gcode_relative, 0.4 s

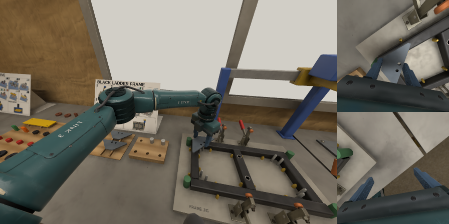R 192 -496 73, 1 0 -100, -50 -87 0, 110. L 501 -61 80, 0 -1 -100, -70 -71 1, 55. Base. Camera 117 17 463, 83 16 -54, 19 -98 0

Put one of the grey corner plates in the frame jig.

T2 G91 G1 X-0.7 Y-0.3 Z-6.8 A0.0 B0.0 C0.0 S43.6
